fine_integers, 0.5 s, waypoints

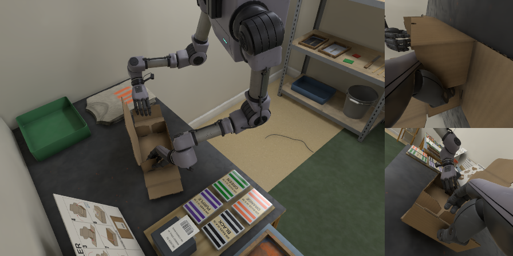R 400 -189 104, 0 32 -95, -2 95 32, 42, tips 14 17 125, 23 74 126, 5 74 125, -13 74 122, -34 75 110. L 423 99 27, 78 -3 -62, 7 100 4, 0, tips 16 -44 122, 21 -57 126, 5 -53 125, -11 -50 122, -28 -49 110. Base. Camera 381 862 978, -14 -70 -70, -97 25 -6
39991,-18891,10403,-289,30986,5120,4249,1439,1692,12461,2295,7447,12565,500,7436,12530,-1321,7422,12163,-3391,7495,10970,42321,9865,2714,1009,22390,74,0,1555,-4418,12168,2126,-5682,12632,500,-5304,12546,-1100,-4989,12210,-2837,-4854,10951,0,0,0

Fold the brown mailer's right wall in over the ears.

39421,-13067,12903,-261,31074,4775,3747,1568,2112,12455,2320,7449,12564,500,7456,12527,-1357,7415,12160,-3445,7498,10971,42096,9900,1971,1009,22188,19,0,1912,-7209,10666,1907,-3352,11543,500,-4256,12018,-1094,-4592,11956,-2884,-4779,10868,0,0,0
